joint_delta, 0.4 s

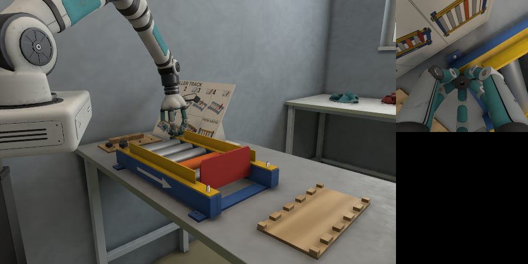R joints -54 53 79 -10 52 -151, 454 477 86, 7 -14 -99, -85 -52 1, 26, tips 0 -22 148, 20 -7 148, 12 16 148, -12 17 148, -20 -6 148. Torso joints 732. Base. Camera 251 -632 378, 25 94 -26, 97 -26 -2

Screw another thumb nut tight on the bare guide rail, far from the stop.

R499501499498501982482t500511494i485506491m490488492r509486492l515504492 B500500500
